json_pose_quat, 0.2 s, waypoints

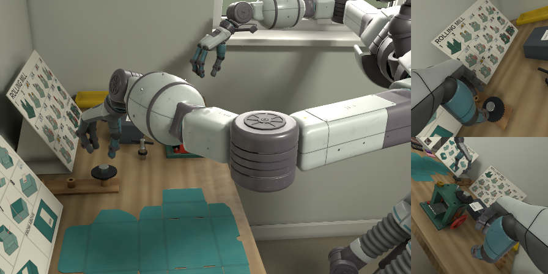R 649 -423 197, 11 9 -99, 76 63 14, 37, tips 21 29 153, 33 87 154, 9 86 154. L 884 110 134, 2 -2 -100, -93 36 -3, 44, tips 21 -26 153, 34 -90 155, 9 -90 154. Base. Camera 503 1159 758, 8 -88 -47, -99 -11 5
{"right": {"position": [0.649, -0.423, 0.197], "rotation": [0.029, 0.424, 0.903, 0.065], "gripper": 0.037, "thumb": [0.021, 0.029, 0.153], "index": [0.033, 0.087, 0.154], "middle": [0.009, 0.086, 0.154]}, "left": {"position": [0.884, 0.110, 0.134], "rotation": [0.004, -0.566, 0.824, -0.015], "gripper": 0.044, "thumb": [0.021, -0.026, 0.153], "index": [0.034, -0.090, 0.155], "middle": [0.009, -0.090, 0.154]}, "base": [0.000, 0.000, 0.000]}

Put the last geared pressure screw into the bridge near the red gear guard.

{"right": {"index": [0.034, 0.087, 0.154]}, "left": {"position": [0.886, 0.115, 0.119], "rotation": [0.007, -0.574, 0.819, -0.014]}}
